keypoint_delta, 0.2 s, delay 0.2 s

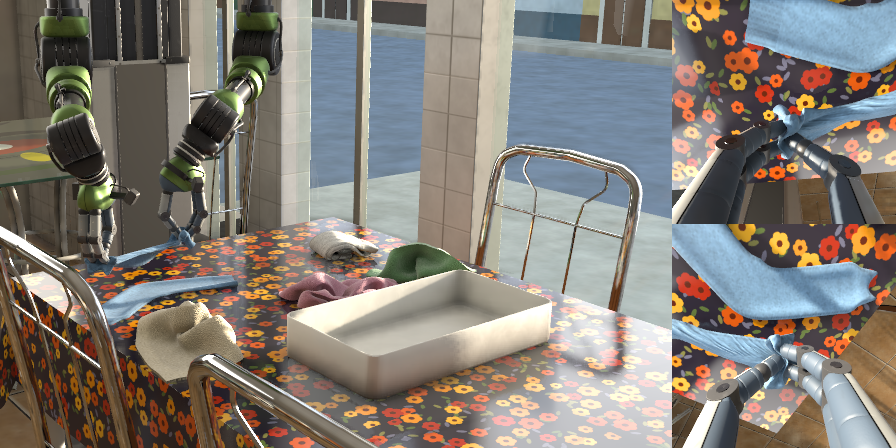R -425 536 1732, 1 100 -4, -25 -4 -97, 0, tips 0 -9 145, 12 4 147, -12 4 147. L -296 537 1899, 0 100 0, -89 0 -45, 0, tips 0 8 145, 12 -5 147, -12 -4 146. Base. Camera 1391, 0 26 97, 100 -2 0

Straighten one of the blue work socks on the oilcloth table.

R527504442497500510496502511t500528483i500479489m500479488 L532504444499501499500501498t500473483i500522488m500521488 B500500500
